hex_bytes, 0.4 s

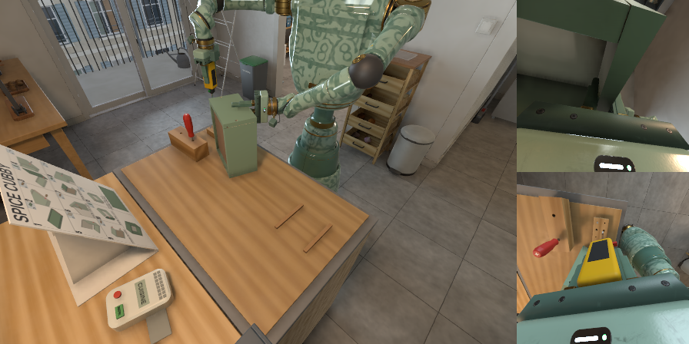R -202 419 1020, 0 100 0, 43 0 90, 42. L -88 454 831, -100 0 -7, 0 -100 0, 16. Base. Camera 704, 0 68 73, 100 1 0

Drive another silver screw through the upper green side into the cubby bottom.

64F6C13A8800800800B68800800800800800800FEE800800800
